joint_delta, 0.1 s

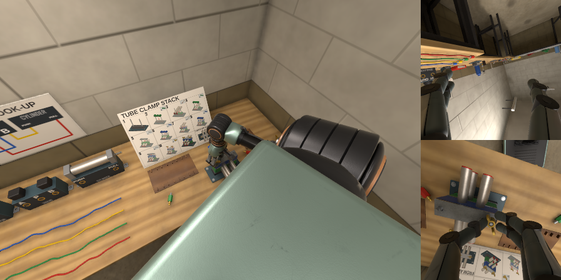R joints -15 35 115 33 -95 -75, 342 -361 130, 1 0 -100, 1 100 0, 12, tips 0 -14 144, 12 14 146, -12 16 146. L joints -42 21 104 -74 -51 5, 302 502 134, 63 72 -29, -65 69 30, 126, tips 0 75 145, 12 -74 147, -12 -74 147. Torso joints 932. Base. Head -47 54. Camera 100 -54 824, 40 -43 -81, -73 -68 0

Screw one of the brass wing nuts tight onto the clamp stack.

R504497497502494693505t500497501i500502501m500500500 B500500500
